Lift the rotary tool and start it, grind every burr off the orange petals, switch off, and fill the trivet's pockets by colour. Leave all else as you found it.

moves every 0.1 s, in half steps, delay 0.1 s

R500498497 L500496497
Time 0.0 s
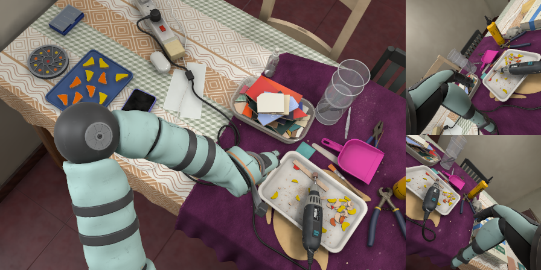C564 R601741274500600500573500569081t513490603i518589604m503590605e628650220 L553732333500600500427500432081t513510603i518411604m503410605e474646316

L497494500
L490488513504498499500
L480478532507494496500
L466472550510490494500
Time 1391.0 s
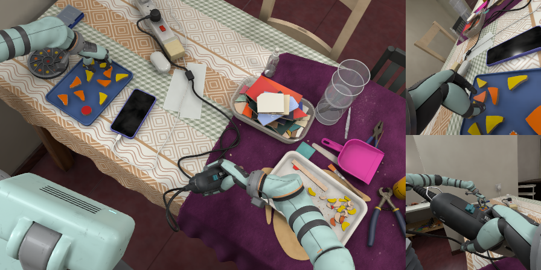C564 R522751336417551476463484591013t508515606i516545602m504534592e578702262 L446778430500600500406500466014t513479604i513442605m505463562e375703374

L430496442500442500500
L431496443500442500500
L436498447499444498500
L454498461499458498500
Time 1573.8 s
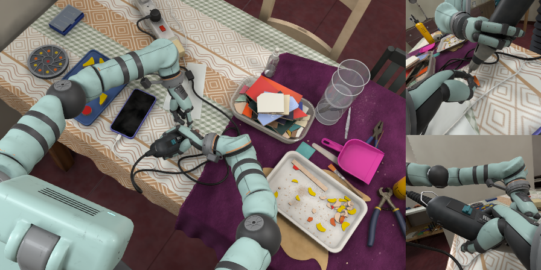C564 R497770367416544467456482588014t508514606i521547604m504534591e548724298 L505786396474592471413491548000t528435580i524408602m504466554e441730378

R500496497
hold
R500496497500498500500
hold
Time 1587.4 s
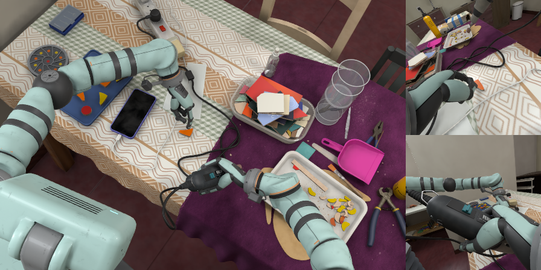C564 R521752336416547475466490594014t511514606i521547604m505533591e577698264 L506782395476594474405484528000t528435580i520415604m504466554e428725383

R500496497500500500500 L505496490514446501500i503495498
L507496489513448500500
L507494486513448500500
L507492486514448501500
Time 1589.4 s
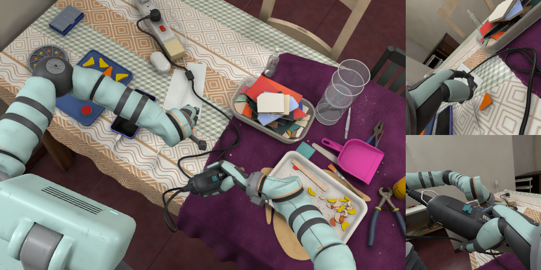C564 R522751336415547475466490594014t511514606i521547604m505533591e577698264 L514779387500600500472500404000t528435580i524408602m504466554e437715383

R499496498 L499498498
R498496501
L499498498
hold
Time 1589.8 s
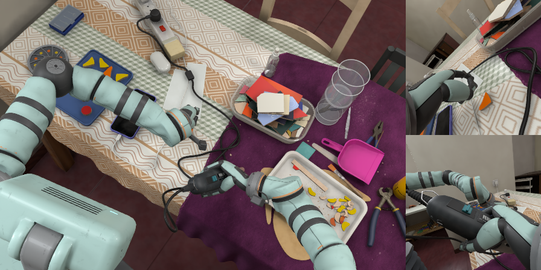C564 R522752336415547475466490594014t511514606i521547604m505533591e577698264 L514779387500600500472500404000t528435580i524408602m504466554e437715383

hold
hold
hold
L506496508500496500500
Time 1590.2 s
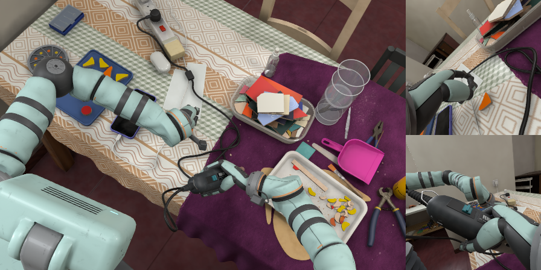C564 R522752336415547475466490594014t511514606i521547604m505533591e577698264 L514779387500600500472500404000t528435580i524408602m504466554e437715383

L518496519500490500500
L530496529500482500500
L537494537502478499500
L531494534502482499500
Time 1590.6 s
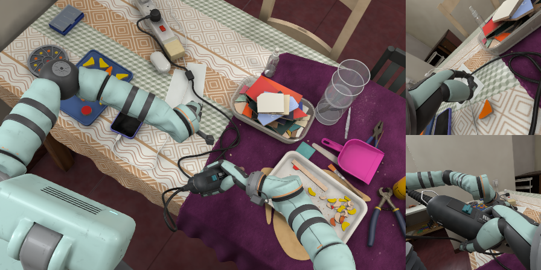C564 R522752336415547475466490594014t511514606i521547604m505533591e577698264 L519779392500600500481500402000t528435580i524408602m504466554e444716380

L521494524502488499500
L509494511502494499500
hold
hold
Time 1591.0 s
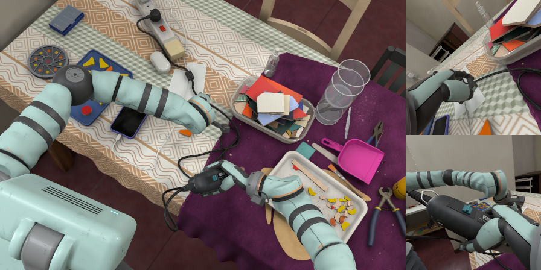C564 R522752336415547475466490594014t511514606i521547604m505533591e577698264 L523779397500600500489500401000t528435580i524408602m504466554e447716379

hold
hold
hold
hold
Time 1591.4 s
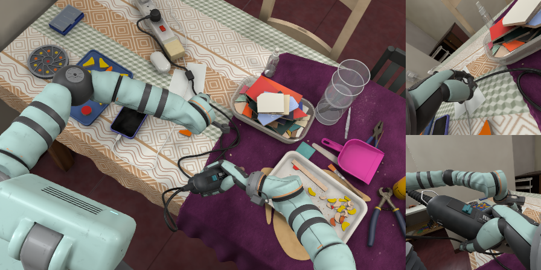C564 R522752336415547475466490594014t511514606i521547604m505533591e577698264 L523779397500600500489500401000t528435580i524408602m504466554e447716379

hold
hold
hold
hold
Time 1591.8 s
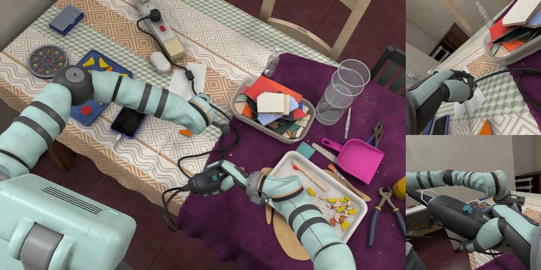C564 R522752336415547475466490594014t511514606i521547604m505533591e577698264 L523779397500600500489500401000t528435580i524408602m504466554e447716379

hold
hold
hold
hold
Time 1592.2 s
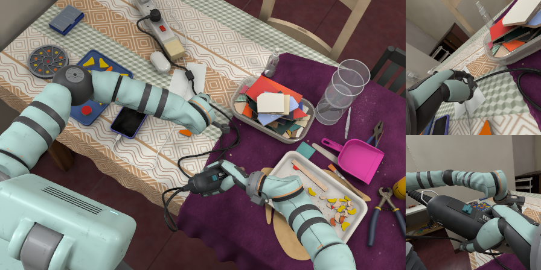C564 R522752336415547475466490594014t511514606i521547604m505533591e577698264 L523779397500600500489500401000t528435580i524408602m504466554e447716379

hold
hold
hold
hold
